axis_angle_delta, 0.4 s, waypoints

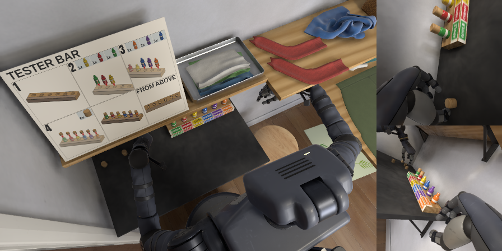R 469 -386 73, 16 50 -85, 52 69 50, 10, tips 15 29 124, 15 65 125, 6 43 74, -10 40 66, -21 39 60. L 539 223 63, 31 28 -91, -68 73 -1, 21, tips 15 -21 125, 15 -72 125, 6 -43 74, -10 -40 66, -22 -39 60. Base. Camera 98 219 1085, 38 -20 -90, -47 -88 0

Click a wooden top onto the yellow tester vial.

right position: 0.0 0.0 0.0; thumb: 0.0 0.1 0.0; index: 0.0 -0.1 0.0; middle: 0.0 0.0 -0.1; little: 0.0 0.0 0.0
left position: 2.2 1.4 -4.2; rotation: 0.90 -0.12 0.42 0.6; gripper: 2.1; thumb: 0.0 0.0 0.0; index: 0.0 0.0 0.0; middle: 0.0 0.0 0.0; ring: 0.0 0.0 0.0; little: 0.0 0.0 0.0
base: 0.0 0.0 0.0
